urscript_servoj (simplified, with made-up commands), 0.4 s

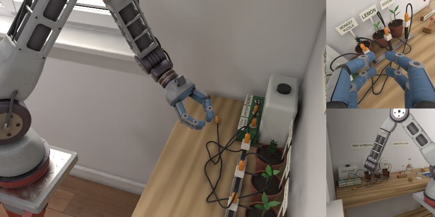R joints 37 33 124 -89 59 -99, 538 -470 160, -36 -80 -48, -80 53 -28, 18, tips 19 -18 146, 18 17 147, -18 17 147, -18 -17 147. Torso joints 434. Base. Camera -199 -598 809, 73 25 -63, 33 -95 0
servoj([0.6444, 0.5677, 2.1632, -1.5492, 1.0305, -1.7199])
rq_move(218)
set_thumb([0.019, -0.018, 0.146])
set_index([0.018, 0.017, 0.147])
set_middle([-0.018, 0.017, 0.147])
set_ring([-0.018, -0.017, 0.147])
set_torso([0.434])
set_base([0.000, 0.000, 0.0000])

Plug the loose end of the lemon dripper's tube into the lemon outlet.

servoj([0.6796, 0.4573, 2.0325, -1.0562, 0.6820, -1.9442])
rq_move(217)
set_thumb([0.019, -0.017, 0.147])
set_index([0.018, 0.017, 0.146])
set_middle([-0.018, 0.018, 0.147])
set_ring([-0.018, -0.018, 0.147])
